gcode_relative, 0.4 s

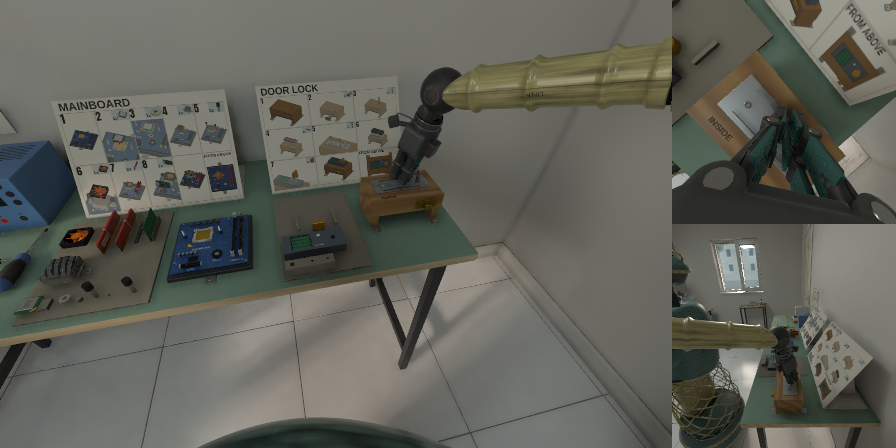R 819 -51 910, 15 21 -97, 81 -58 -1, 8. Camera 132 13 1343, 73 12 -68, 16 -99 0

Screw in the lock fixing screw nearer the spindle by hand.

G91 G1 X5.8 Y-8.3 Z-1.2 A-0.1 B-0.3 C-40.0 S0.0
